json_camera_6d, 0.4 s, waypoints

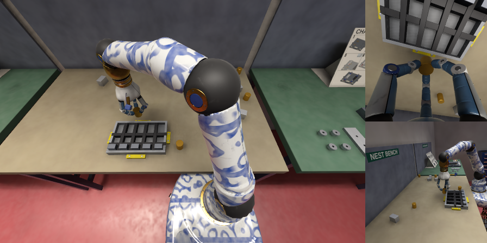R -204 -53 591, 1 57 82, -97 -20 15, 26, tips 0 -21 146, 19 10 146, -18 10 146. Base. Head 0 55. Camera 1416, 0 -57 -82
{"arm": {"position": [-0.204, -0.053, 0.591], "rotation": [-0.249, 0.799, -0.547, -0.968, -0.203, 0.145], "gripper": 0.026, "thumb": [0.000, -0.021, 0.146], "index": [0.019, 0.010, 0.146], "middle": [-0.018, 0.010, 0.146]}, "base": [0.000, 0.000, 0.000], "head": [0.001, 0.962]}

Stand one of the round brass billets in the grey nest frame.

{"arm": {"position": [-0.272, 0.017, 0.554], "rotation": [-0.248, 0.796, -0.552, -0.969, -0.203, 0.143], "gripper": 0.011, "thumb": [0.000, -0.010, 0.141], "index": [0.003, 0.002, 0.138], "middle": [-0.002, 0.001, 0.138]}, "base": [0.000, 0.000, 0.000], "head": [-0.002, 0.960]}
